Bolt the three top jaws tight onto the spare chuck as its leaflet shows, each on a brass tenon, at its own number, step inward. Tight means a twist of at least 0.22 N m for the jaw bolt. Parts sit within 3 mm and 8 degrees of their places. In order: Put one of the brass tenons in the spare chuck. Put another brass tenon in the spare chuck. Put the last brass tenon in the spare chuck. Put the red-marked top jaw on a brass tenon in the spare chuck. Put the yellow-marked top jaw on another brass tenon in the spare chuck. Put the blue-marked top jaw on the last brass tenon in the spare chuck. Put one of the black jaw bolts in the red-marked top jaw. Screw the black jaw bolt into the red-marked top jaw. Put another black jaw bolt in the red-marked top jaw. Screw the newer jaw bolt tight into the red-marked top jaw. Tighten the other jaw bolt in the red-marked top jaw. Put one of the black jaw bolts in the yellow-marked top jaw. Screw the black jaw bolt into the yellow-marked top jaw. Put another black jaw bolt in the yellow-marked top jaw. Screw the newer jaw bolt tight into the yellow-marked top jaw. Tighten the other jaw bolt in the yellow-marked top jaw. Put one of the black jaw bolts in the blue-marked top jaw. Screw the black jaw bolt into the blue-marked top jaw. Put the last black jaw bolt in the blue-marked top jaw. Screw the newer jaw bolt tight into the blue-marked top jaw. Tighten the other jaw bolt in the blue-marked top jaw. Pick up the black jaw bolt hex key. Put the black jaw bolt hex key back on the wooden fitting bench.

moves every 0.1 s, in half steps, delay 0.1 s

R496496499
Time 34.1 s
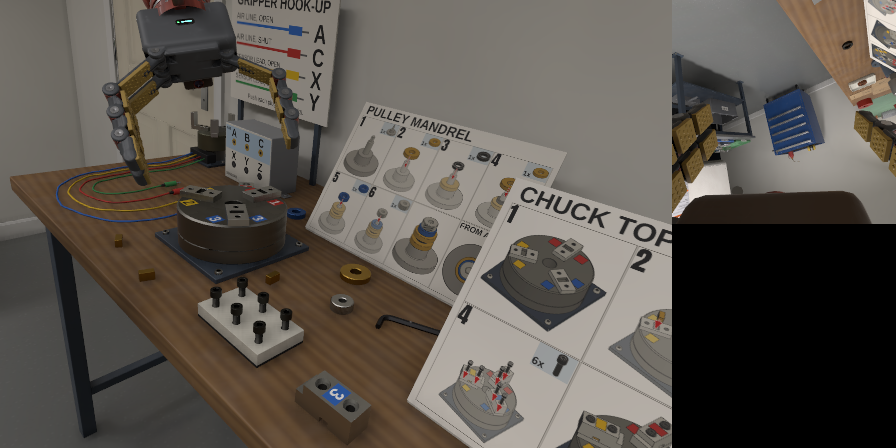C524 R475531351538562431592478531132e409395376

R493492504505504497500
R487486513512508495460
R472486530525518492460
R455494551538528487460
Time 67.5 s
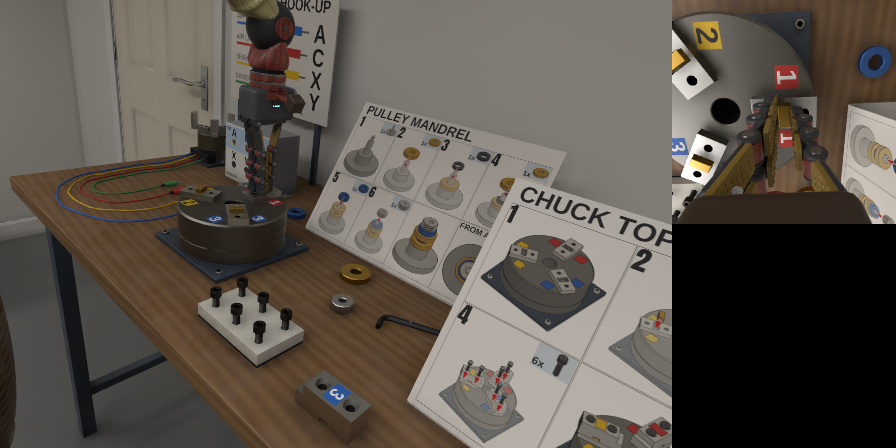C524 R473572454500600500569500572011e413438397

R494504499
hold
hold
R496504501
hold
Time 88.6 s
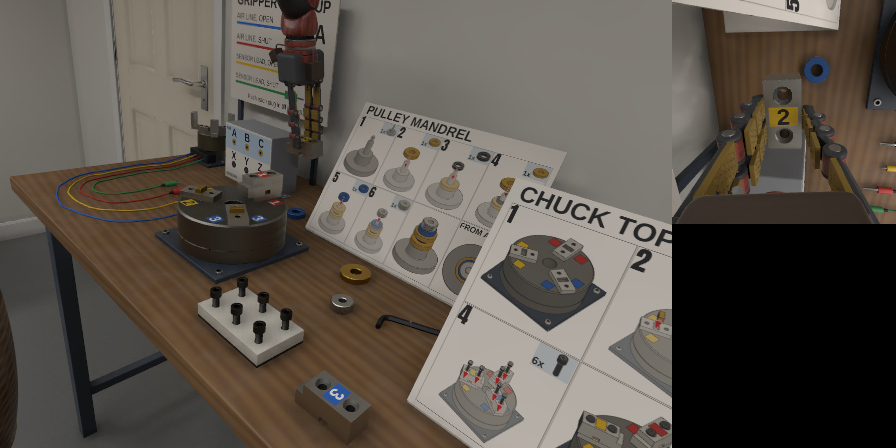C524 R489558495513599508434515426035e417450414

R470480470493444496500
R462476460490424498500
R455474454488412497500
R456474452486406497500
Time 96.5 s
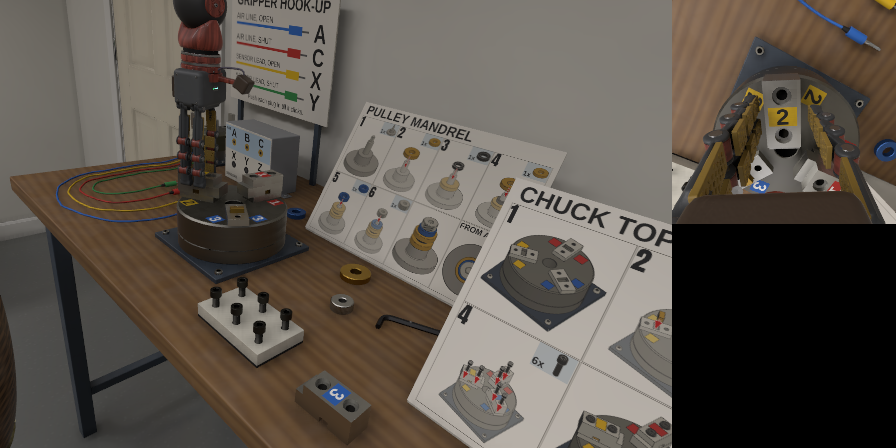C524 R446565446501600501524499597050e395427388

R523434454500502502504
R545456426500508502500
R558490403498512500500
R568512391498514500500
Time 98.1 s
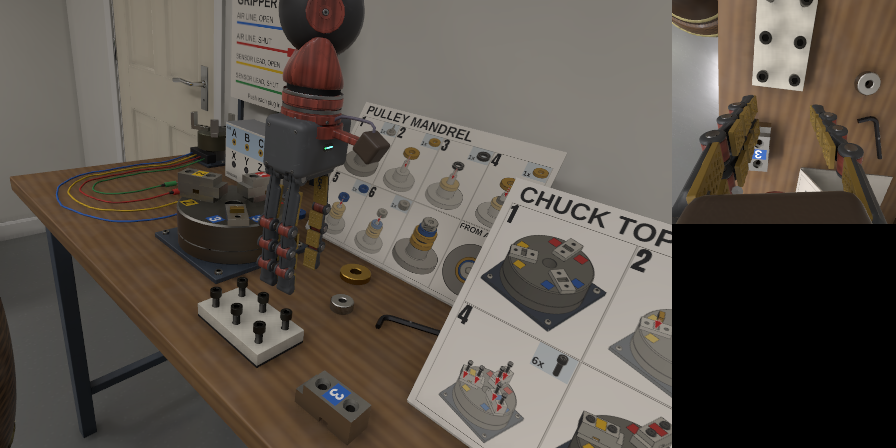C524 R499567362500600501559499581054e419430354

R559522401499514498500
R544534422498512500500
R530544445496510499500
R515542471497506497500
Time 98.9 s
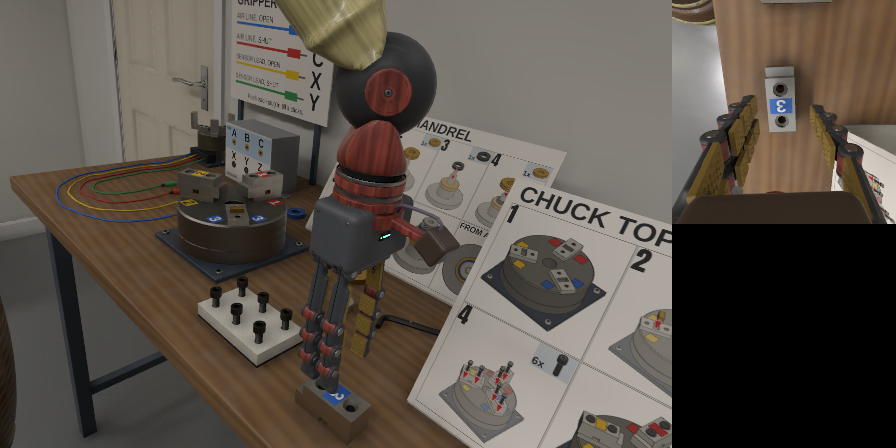C524 R510579344500600500567500574054e432440346

hold
R497514495
R498532493
R498548493
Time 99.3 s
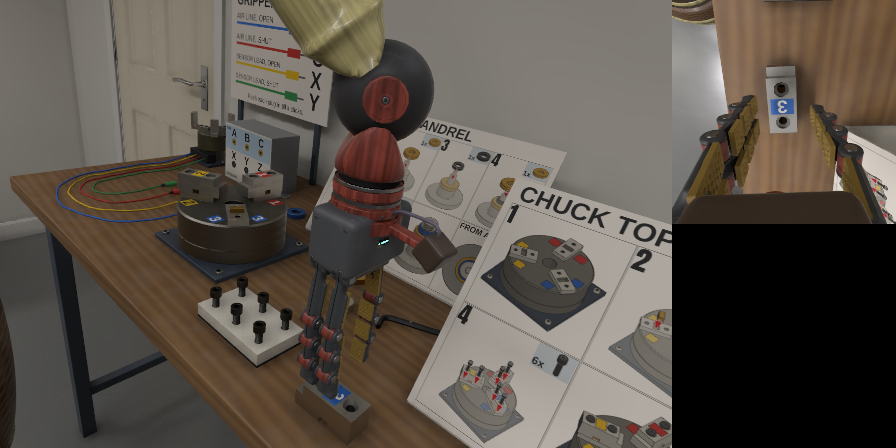C524 R510581343500600500567500574054e432441346

R499550496
R496540499
R496522499500500498460
R496510499500500498460
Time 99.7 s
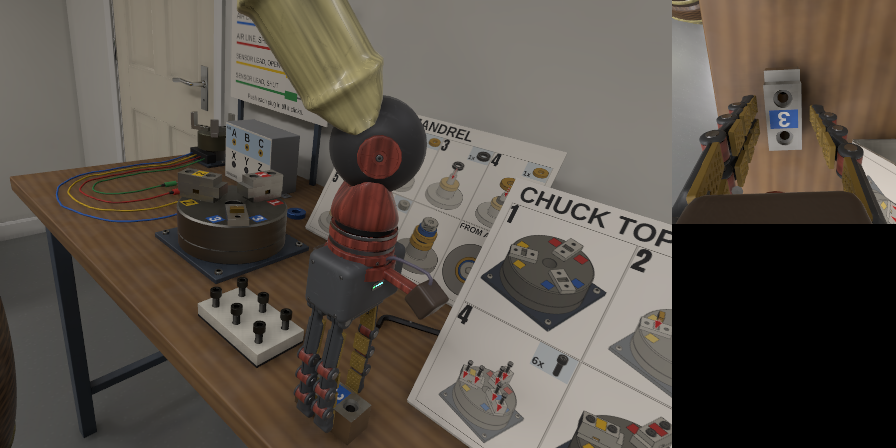C524 R510591343500600500567500574054e437446346

R496504499500500500460
hold
hold
R498496500500500500460
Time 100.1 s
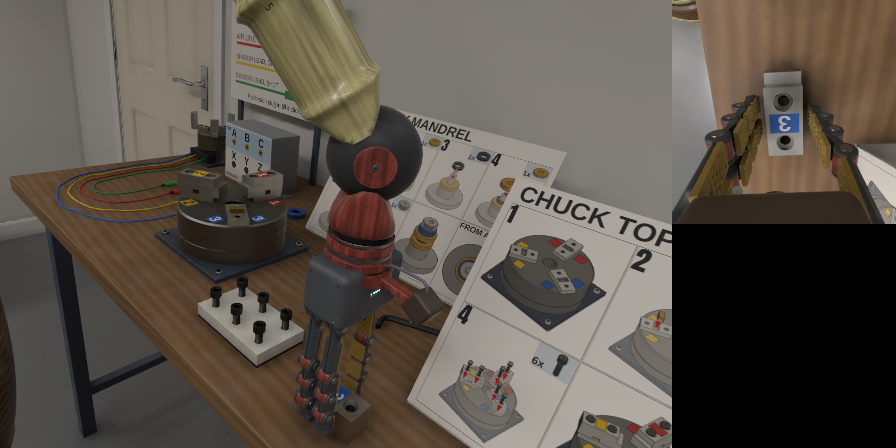C524 R510593343500600500567500574044e438447346

R498496500500500500460
hold
hold
hold
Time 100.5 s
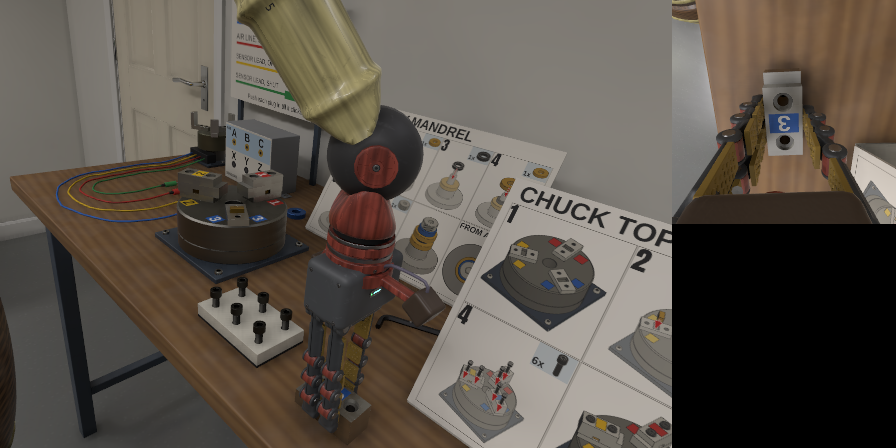C524 R510593343500600500567500574035e438447346

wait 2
R498476500
R498454500
R497418503
R489390512
R480376532500504500500
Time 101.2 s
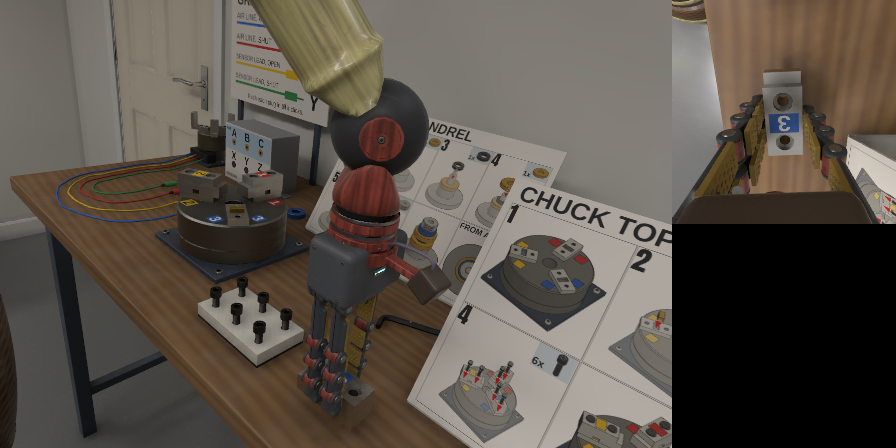C524 R510585343500600500567500574035e434443346

R471380553500508500500
R461400575500512500500
R453420592500516500500
R446442604500520502500
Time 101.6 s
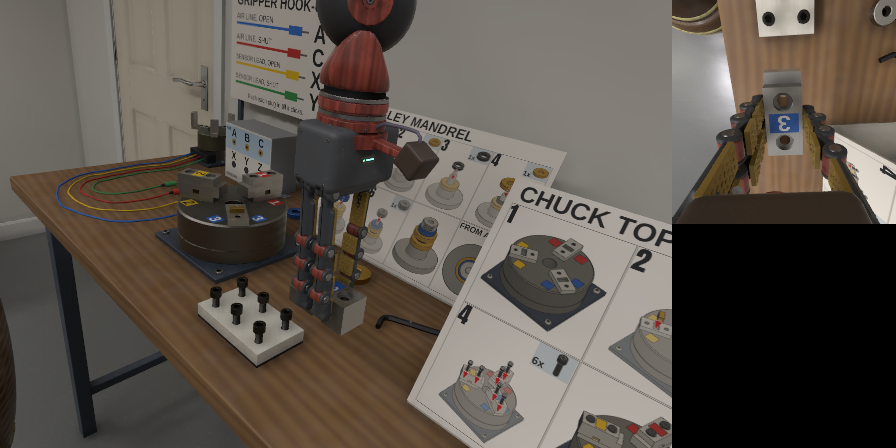C524 R504561354501600500571499570035e419430351

R443456610501520502500
R440472613502520500500
R437482614502522500500
R437488616502522500500
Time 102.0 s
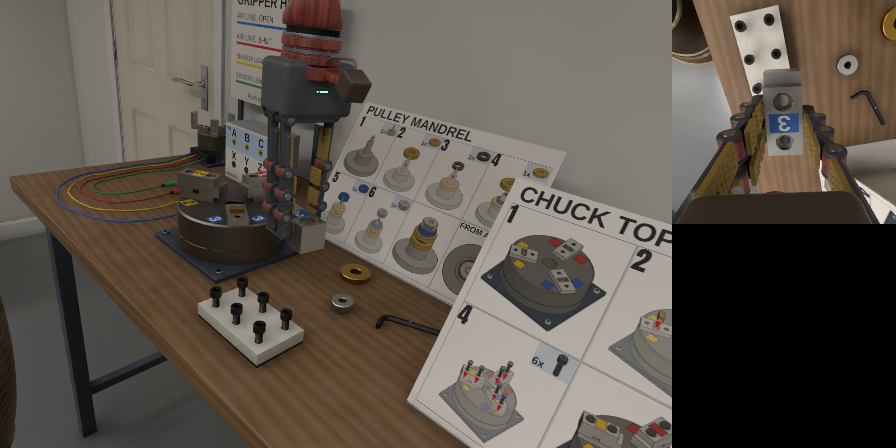C524 R492553377501600499581500559035e408423359

R437490614502520500500
R437492614502520500500
R437494614501520502500
R440498613502520500500
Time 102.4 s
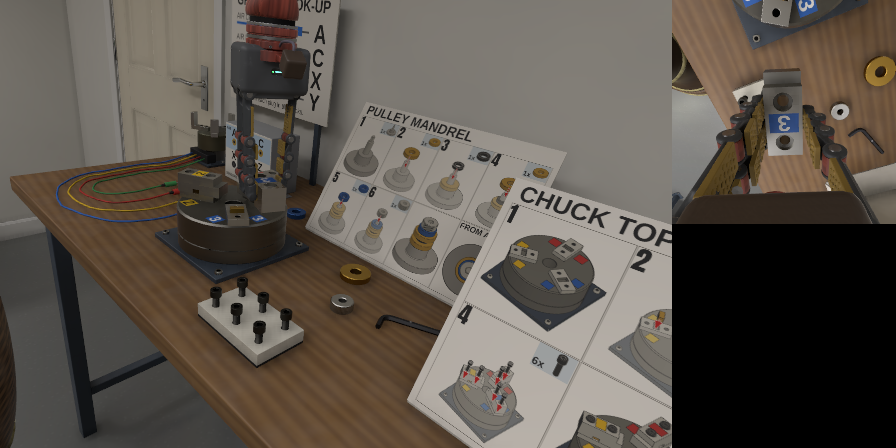C524 R479552402501600499589500545035e401422367

R446506606502518500500
R456526578502516500500
R472542549504514501500
R487544521504510501500
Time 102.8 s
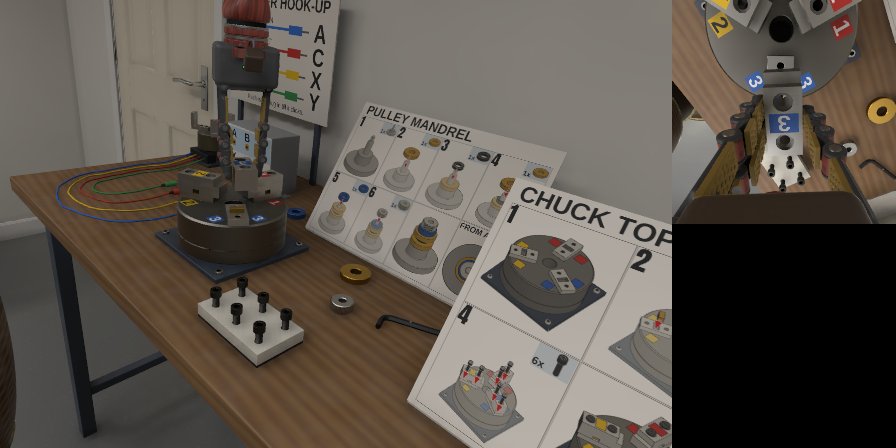C524 R468555424501600499594500533035e399423376

R495530505502506500500
R496512499
hold
hold
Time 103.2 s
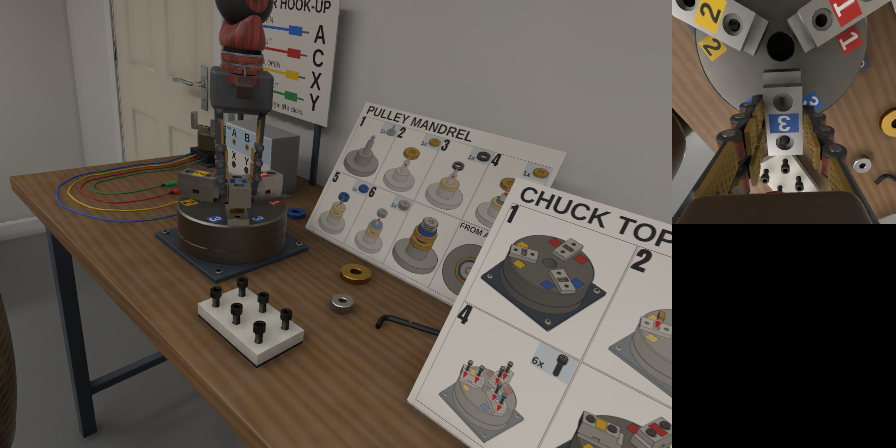C524 R466564427500600500596500528035e402426379

hold
R498494500
hold
hold
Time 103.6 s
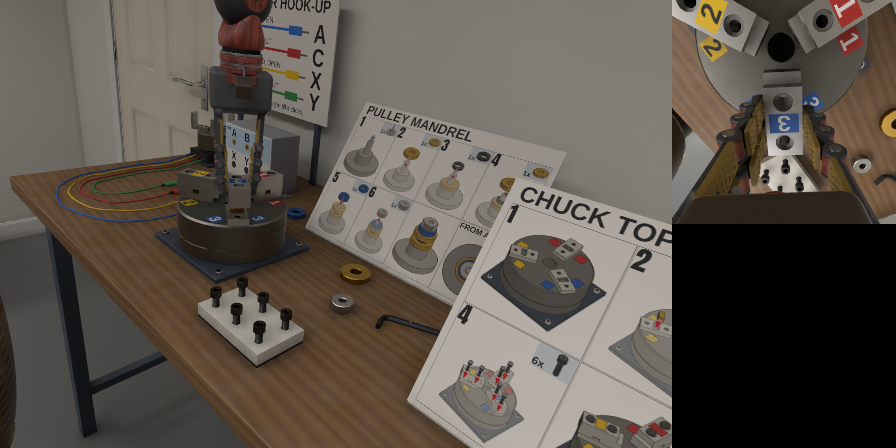C524 R466564427500600500596500528035e402426379

hold
R497496497
R497500497
R497504497
R497504497
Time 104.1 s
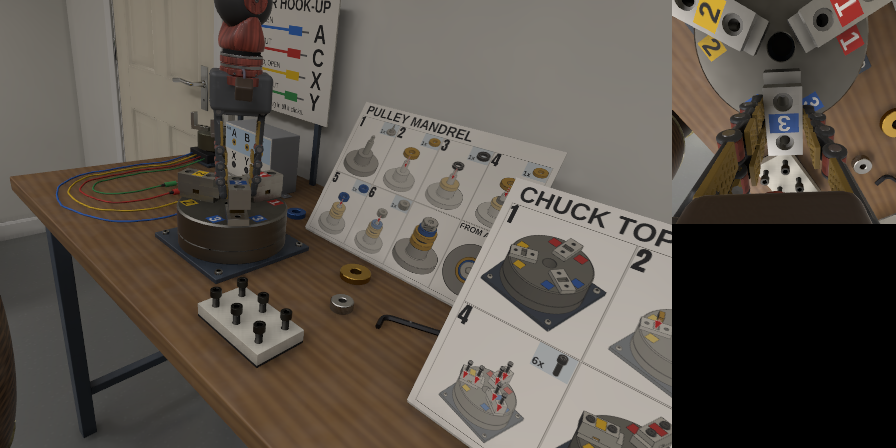C524 R466564427500600500596500528035e402426379

R495502497
R496500499
R496500499
R498502500
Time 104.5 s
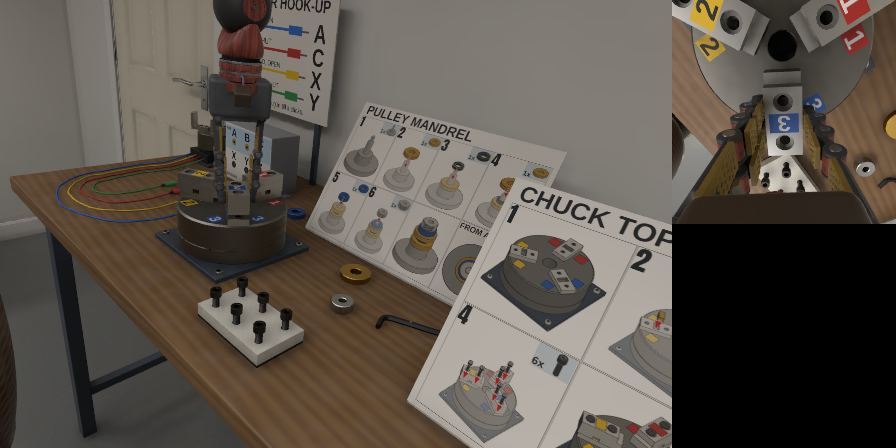C524 R466567426500600500596500528035e403427380

R498504500
R498504500
R497504497
R497504497
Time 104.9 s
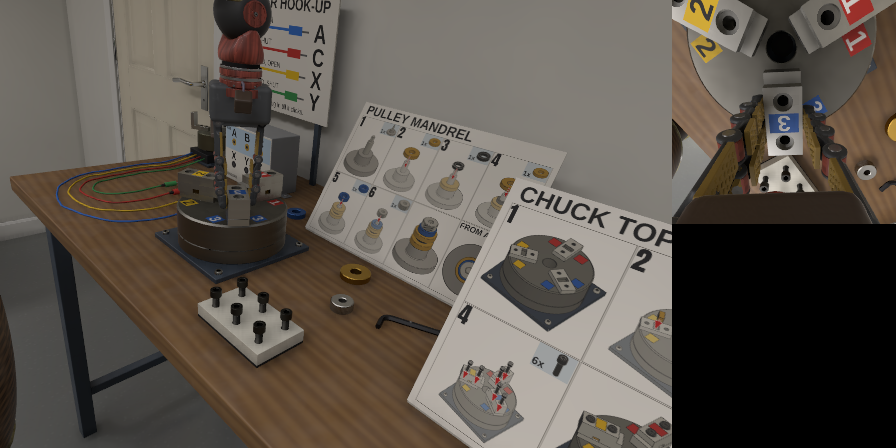C524 R466569427500600500596500528035e404428381

R496492499
hold
hold
hold
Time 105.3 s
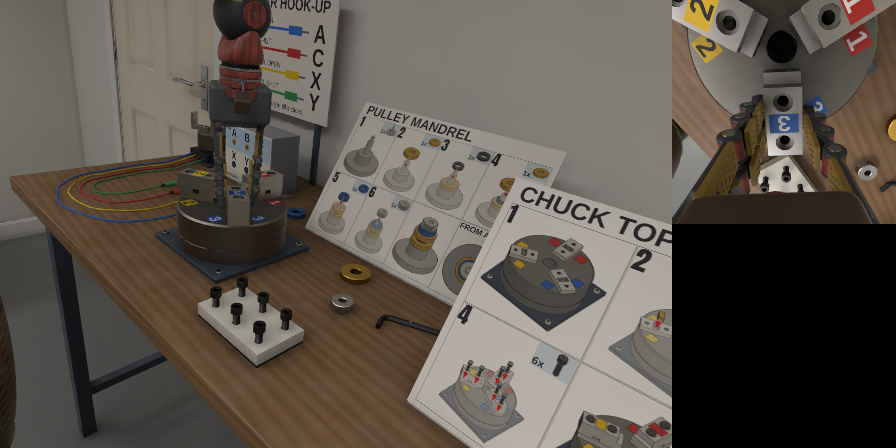C524 R466569427500600500596500528035e404428381

hold
hold
R499498498500500500515
hold
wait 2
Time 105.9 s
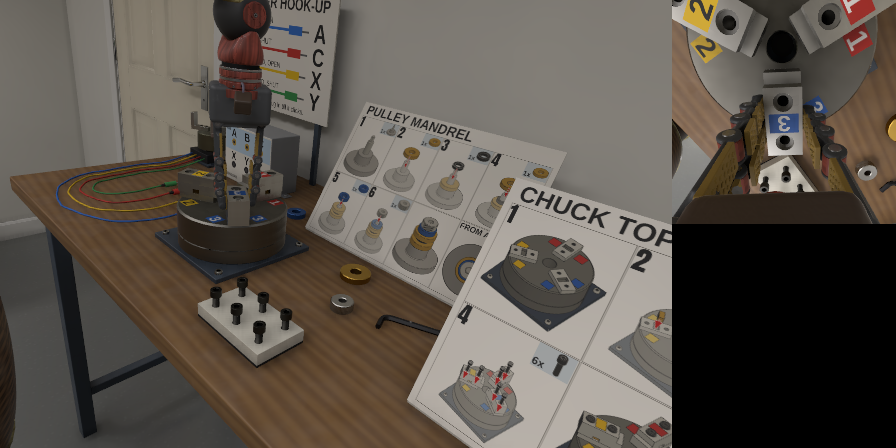C524 R466569427500600500596500528035e404428381

hold
R496498499
hold
hold
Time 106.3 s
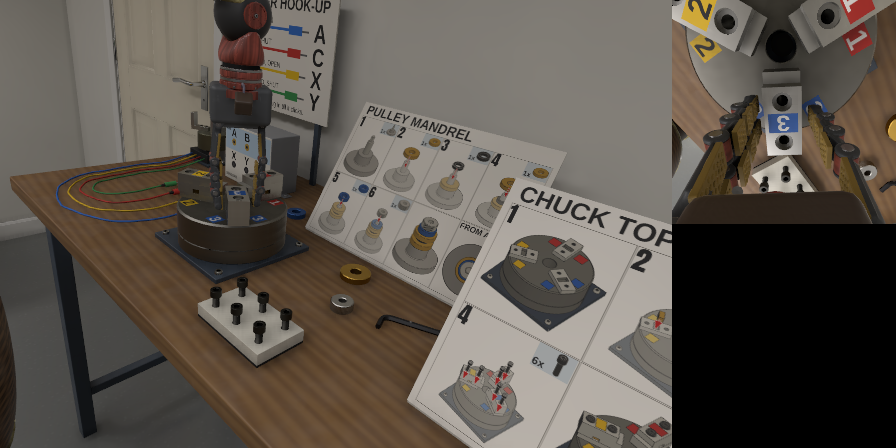C524 R466569426500600500596500528050e404428381

hold
R498482500
R499464498500502500500
R500440484500506500500
R505432464500516500476
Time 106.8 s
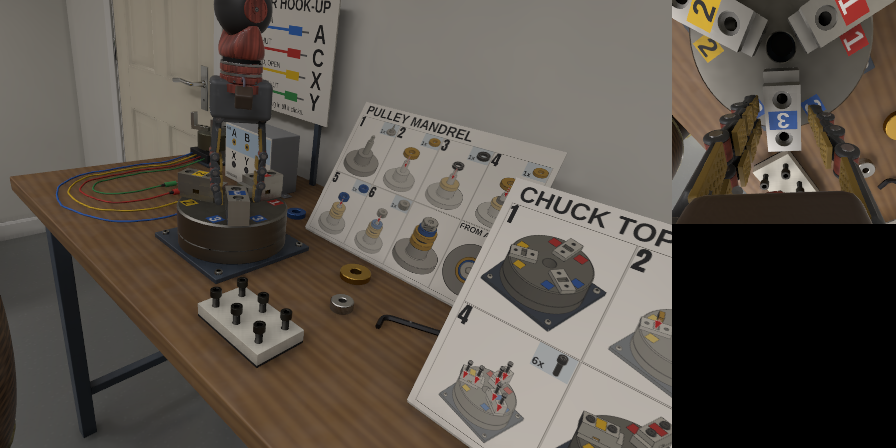C524 R466566427500600500596500528050e403427380

R514452435500540498500
R522484411500560500500
R524510399500570502500
R524524401498570500500
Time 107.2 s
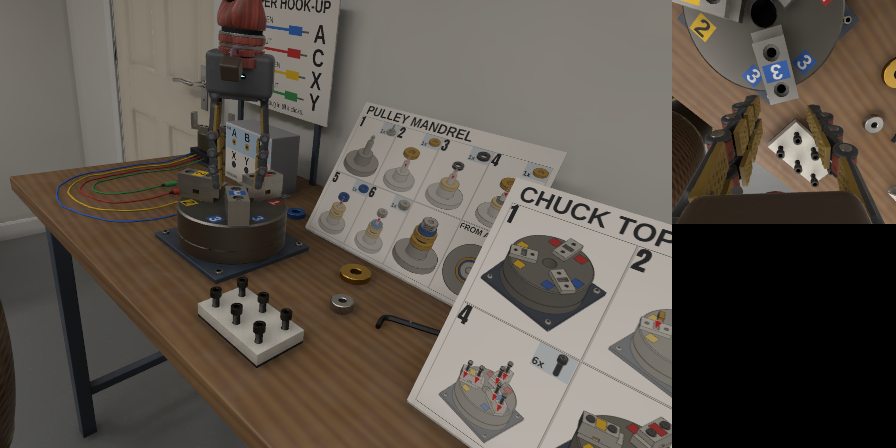C524 R469557414500600501600500500045e399422371

R519542414496568499500
R513554431498562500500
R507560454498548500500
R504556474498530500500
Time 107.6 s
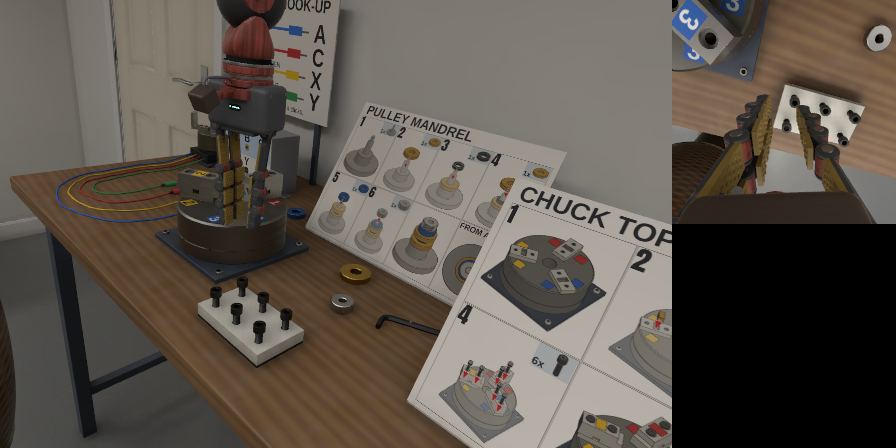C524 R474565395500600501588501452026e404424366

R500544490499514498500
R497528495499504498500
R497510497
R496500499
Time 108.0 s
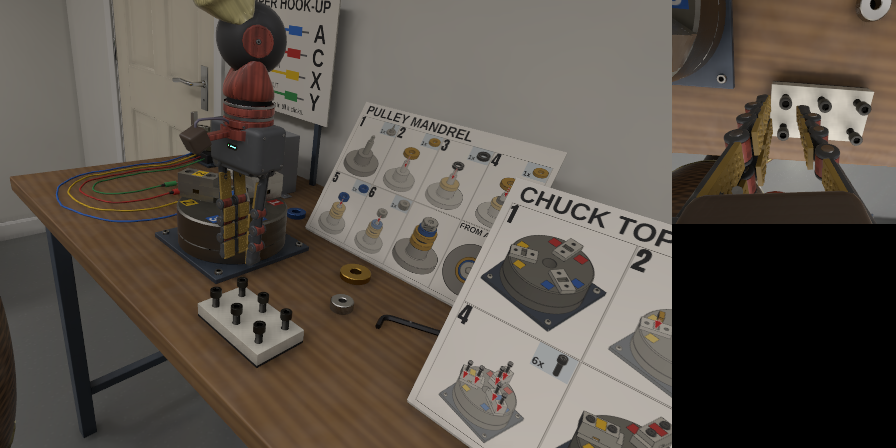C524 R475576392500600500580500440026e410428367

hold
hold
R499510498
R501524496
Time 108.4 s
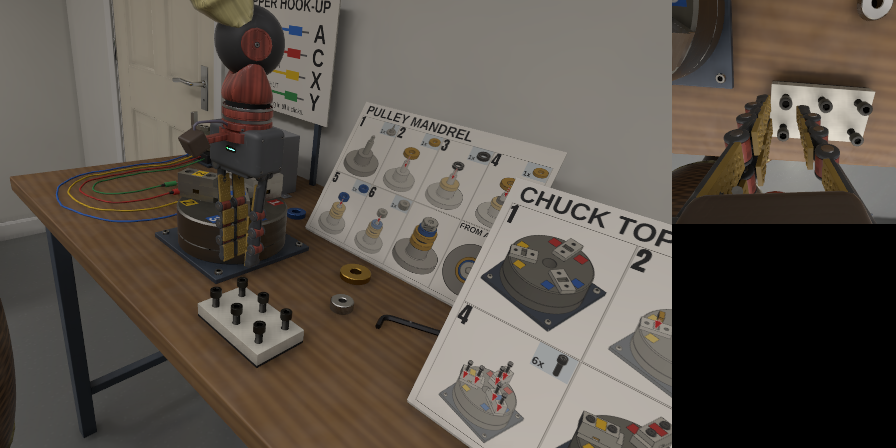C524 R475576392500600500580500440026e410429368

R501534496
R500534498
R497526497
R497516497500500498474
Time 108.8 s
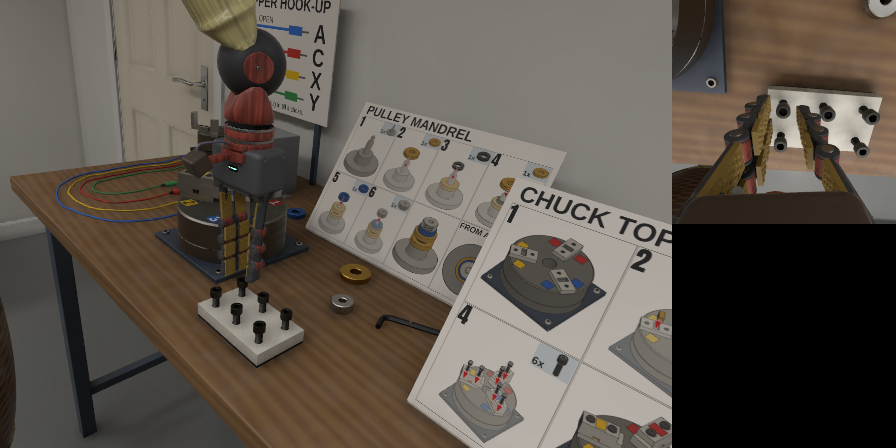C524 R476584392500600500580500440026e415433369

R496506499
R496502499500500500500
hold
hold
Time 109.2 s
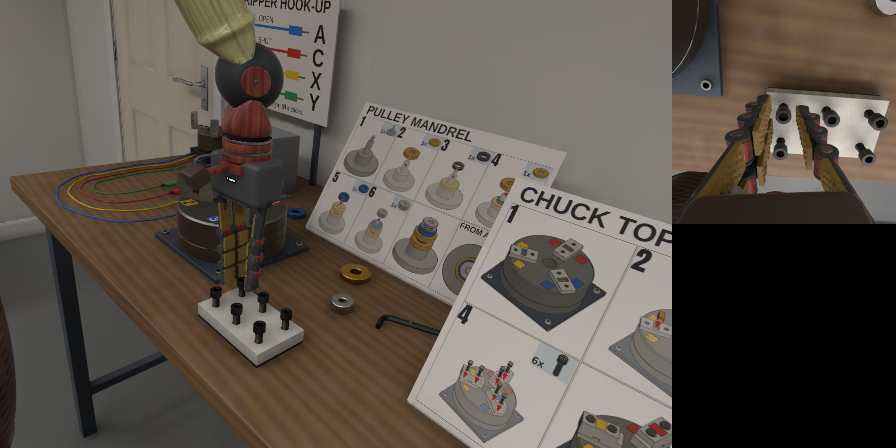C524 R475586391500600500580500440022e416434369

hold
hold
hold
hold
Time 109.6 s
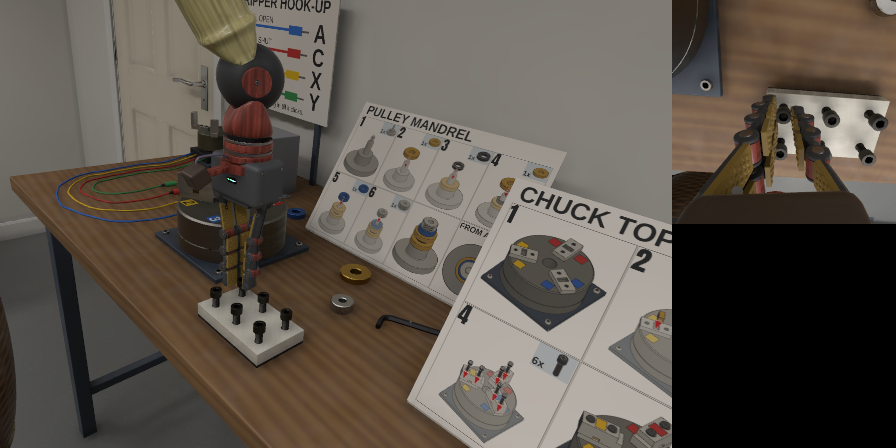C524 R475586391500600500580500440014e416434369

R498478500
R498456500
R499424506
R496404516500494500500
